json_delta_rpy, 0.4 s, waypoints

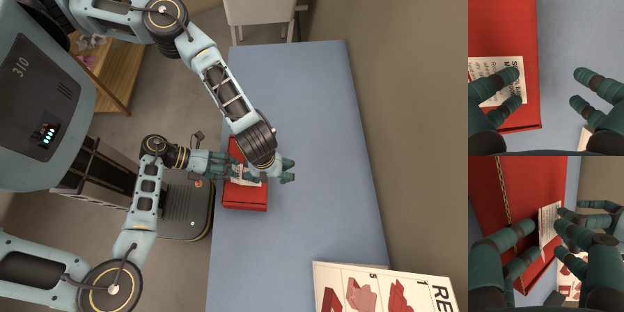R 454 -16 95, 85 -1 -53, 53 -1 85, 20, tips 19 -20 130, 19 16 130, -19 17 130, -19 -14 129. L 566 -25 80, 17 0 -99, 99 -3 17, 55, tips 19 36 119, 19 -35 119, -19 -36 119, -19 36 119. Base. Camera 547 -218 682, -14 38 -91, 99 8 -12

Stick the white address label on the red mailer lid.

{"right": {"position": {"x": -0.2, "y": -0.6, "z": -1.5}, "rotation": {"roll": -0.1, "pitch": 0.0, "yaw": 0.0}, "grip": 0.16, "thumb": {"thumb_x": 0.0, "thumb_y": 0.2, "thumb_z": 1.2}, "index": {"index_x": 0.0, "index_y": -1.8, "index_z": 0.1}, "middle": {"middle_x": 0.0, "middle_y": -2.3, "middle_z": 0.7}, "ring": {"ring_x": 0.0, "ring_y": -1.0, "ring_z": 1.1}}, "left": {"position": {"x": 0.7, "y": 0.5, "z": -5.9}, "rotation": {"roll": 0.0, "pitch": -0.7, "yaw": 0.0}, "grip": 0.55, "thumb": {"thumb_x": 0.0, "thumb_y": 0.2, "thumb_z": 0.0}, "index": {"index_x": 0.0, "index_y": -8.0, "index_z": 2.0}, "middle": {"middle_x": 0.0, "middle_y": -1.6, "middle_z": 1.3}, "ring": {"ring_x": 0.0, "ring_y": 0.1, "ring_z": -0.1}}, "base": {"forward": 0.2, "left": 0.0, "turn_left": 0.0}}
